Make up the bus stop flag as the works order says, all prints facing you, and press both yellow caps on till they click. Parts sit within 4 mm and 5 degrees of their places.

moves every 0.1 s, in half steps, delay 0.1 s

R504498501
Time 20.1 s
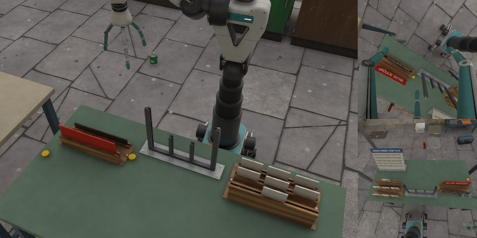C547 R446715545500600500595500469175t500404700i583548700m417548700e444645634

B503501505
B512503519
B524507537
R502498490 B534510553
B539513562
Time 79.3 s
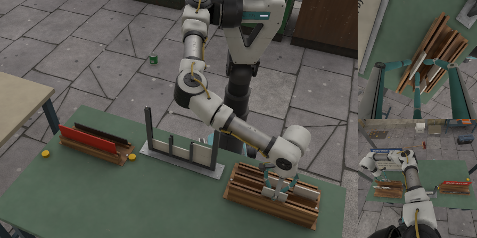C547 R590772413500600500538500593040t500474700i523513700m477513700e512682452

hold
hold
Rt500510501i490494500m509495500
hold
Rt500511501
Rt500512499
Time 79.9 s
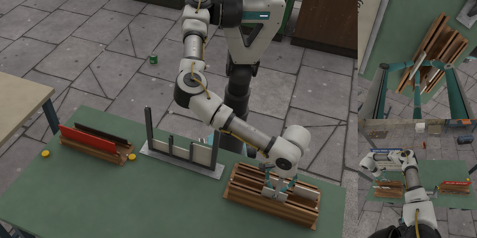C547 R590772413500600500538500593019t500484701i514508700m486508700e512682452

hold
hold
Rt500504499
Rt500506498i501499500m501498499
Rt500507498
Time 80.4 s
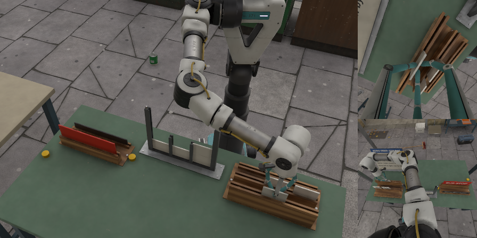C547 R590772413500600500538500593013t500493700i513509700m486509700e512682452

Rt500508497i501497499m501497498
Ri501496499m501495499
Rt500507497i500495499m501494499
hold
R502494502
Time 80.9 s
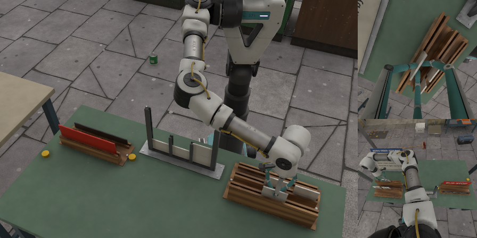C547 R590772413500600500538500593013t500494699i514509699m487509699e512682452

R502476502
R500452502
R493426507
R480410516
R454406528
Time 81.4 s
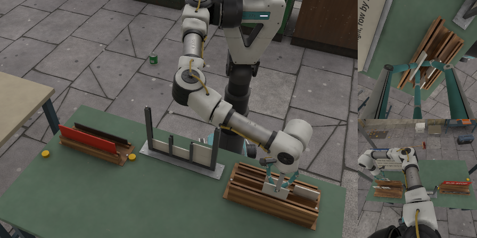C547 R589762414500600500538500593013t500494699i514509699m487508699e509676452

R433408540502500500500
R413416552
R406426559
R399438564e388462538
R397446566
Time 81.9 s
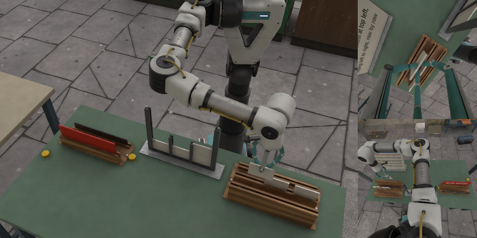C547 R571745424501600500538500593013t500494699i514509699m487508699e487667457

R395454567
R396462572504500500500
R396468574
R394476575
R394484577
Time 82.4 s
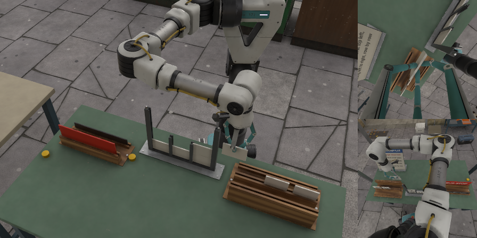C547 R547737439501600501538499593013t500494699i514509699m487508699e463662470

R395490580
R397498582504500502500
R399506582
R401516584e411506616
R403526585502500500500e420510625
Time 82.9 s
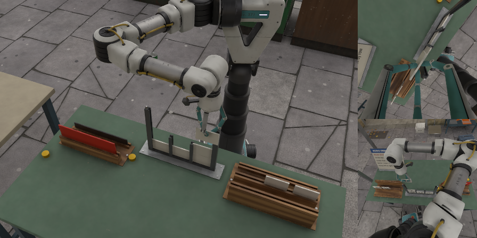C547 R521738459500600502538498593013t500494699i514509699m487508699e443663491

R409540585502500500500e425512630
R417552580
R433568570
R451572552502500500500
R474568533
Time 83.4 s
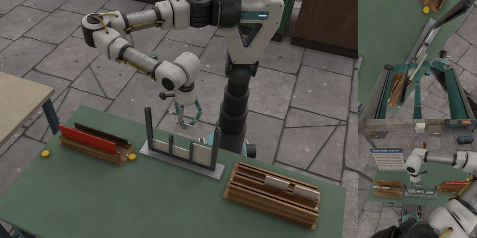C547 R506750473501600502538497593013t500494699i514509699m487508699e430667515

R490552517
R499530506
R502512502
hold
hold
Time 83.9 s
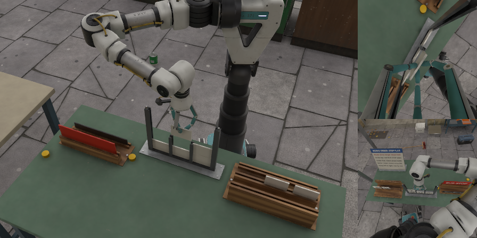C547 R504757475501600503538497593013t500494699i514509699m487508699e430669517

R504506500
R504516500500498502500
R504522502
R504528502
R502540502498500500500
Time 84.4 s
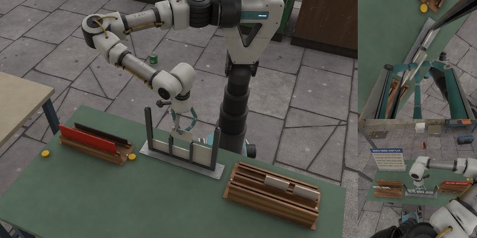C547 R505761475500600503537497593013t500494699i514509699m487508699e430670516

R502556502
R502560502
R502554502
R502542502
R504532502
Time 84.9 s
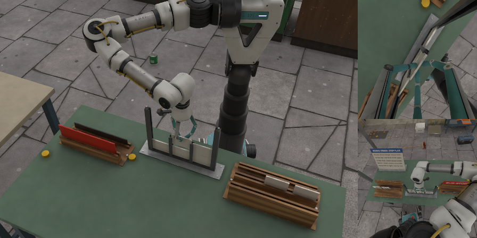C547 R505773475500600503537497593013t500494699i514509699m487508699e431674514

R502518500e502500500
hold
hold
hold
hold
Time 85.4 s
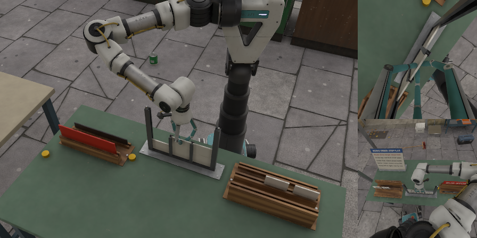C547 R505775475500600502537498593014t500493700i514509699m487509699e431674513

R502496502t500500501i500499500m500499500
Rt500499500i500499500m500499500
R502494502i501500500m499500500
R502488502t500499499i502501500m498501500
R504468500t500498500i503501500m497501500
R504442500t500497500i503501500m497501500
R508410499t500488500i507504500m493504500
R512384498t500484500i510505500m490505500
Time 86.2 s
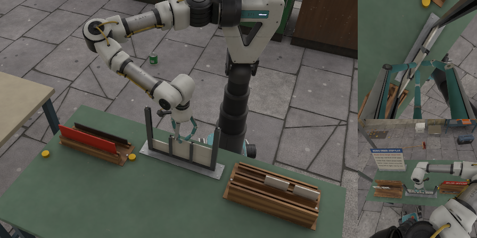C547 R505767474500600502537498593024t500487700i518511700m482511700e430672515

R525370493i507504500m493504500
R536368486i503501500m497501500e507460475
R555376479i498499500m502499500e521464446
R572386469i498498500e532462419
R592406461
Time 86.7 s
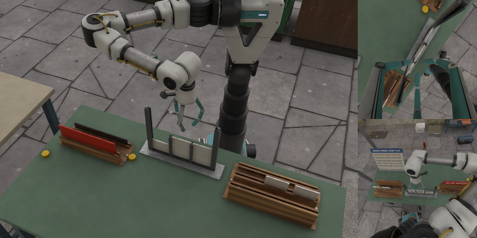C547 R511742471500600502537498593041t500474700i524514700m476514700e434664507

R608428455502500502500
R619454448
R628474448
R630494446500500502500
R628508445e612496397
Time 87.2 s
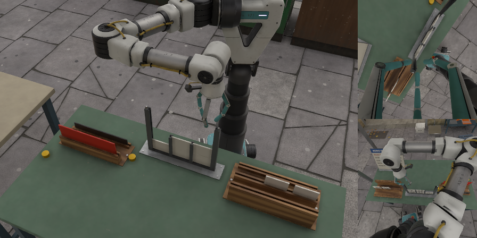C547 R538730460499600503537497593039t500474700i523513700m477513700e454659478

R628520445498500502500e614502408
R626524447498500502500e613504419
R626528447e618510428
R626528447
R626528447498500500500
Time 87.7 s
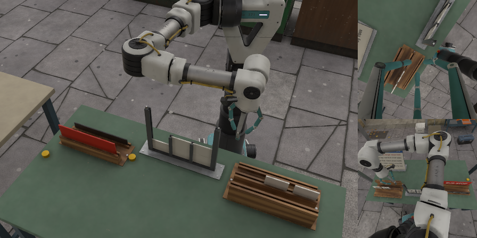C547 R562735448497600503537498593039t500474700i523513700m477513700e481660460

R626528447
R626528447498500502500
R626528445
R626528445498500502500
R626530447
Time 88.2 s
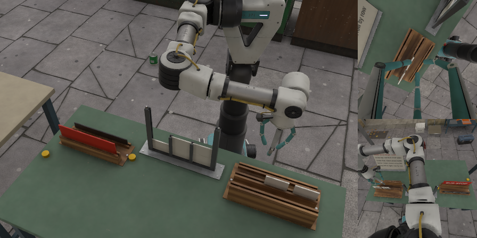C547 R590741436495600503537499593039t500474700i523513700m477513700e509664451

R621540449498502502500
R617552452
R604572457498500502500
R592590461
R570608469
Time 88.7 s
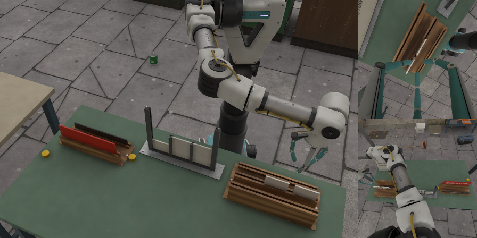C547 R617755424493600503537499593039t500474700i523513700m477513700e538672452

R551620478
R532616488
R517602496
R506578499
R502556502
